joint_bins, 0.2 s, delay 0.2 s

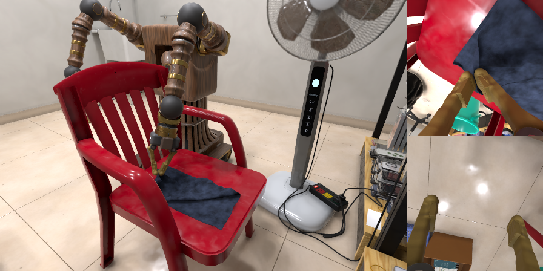R joints 121 1 1 96 -2 -24 2, 475 -239 452, 0 0 -100, 0 100 0, 100. L joints 111 14 -4 81 32 -12 8, 574 346 424, 34 -5 -94, -74 60 -30, 2. Torso joints 18. Camera 987 797 826, -75 -50 -42, -56 83 0

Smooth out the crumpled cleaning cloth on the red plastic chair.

128 128 128 128 128 128 128 255 120 125 130 113 113 116 108 0 128
